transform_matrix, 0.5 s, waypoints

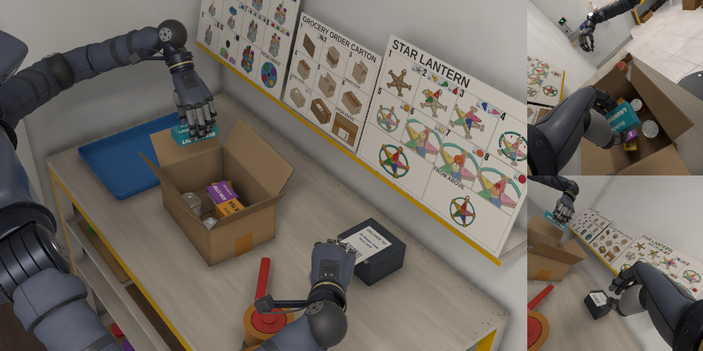R 563 -325 1062, 39 51 -77, 47 61 64, 11, tips 15 34 124, 21 60 126, 4 60 125, -13 60 122, -28 62 110. L 518 190 1079, -3 -4 -100, -2 100 -4, 44, tips 15 -15 124, 22 -74 125, 4 -74 126, -12 -74 122, -27 -71 109. Base. Camera 29 -1054 1993, 38 68 -62, 88 -48 0
right matrix: -0.790 0.470 0.393 0.563 0.613 0.606 0.506 -0.325 0.000 0.641 -0.768 1.062; gripper: 0.011; thumb: 0.015 0.034 0.124; index: 0.021 0.060 0.126; middle: 0.004 0.060 0.125; ring: -0.013 0.060 0.122; little: -0.028 0.062 0.110
left matrix: -0.999 -0.019 -0.029 0.518 -0.018 0.999 -0.044 0.190 0.030 -0.043 -0.999 1.079; gripper: 0.044; thumb: 0.015 -0.015 0.124; index: 0.022 -0.074 0.125; middle: 0.004 -0.074 0.126; ring: -0.012 -0.074 0.122; little: -0.027 -0.071 0.109
base: 0.000 0.000 0.000

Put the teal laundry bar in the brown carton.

right matrix: -0.790 0.470 0.393 0.563 0.613 0.606 0.507 -0.325 0.000 0.642 -0.767 1.062; thumb: 0.016 0.034 0.124
left matrix: -0.999 -0.041 -0.003 0.563 -0.041 0.999 0.002 0.157 0.003 0.002 -1.000 1.071; gripper: 0.030; thumb: 0.015 -0.032 0.121; index: 0.021 -0.065 0.124; middle: 0.004 -0.068 0.124; ring: -0.012 -0.071 0.121
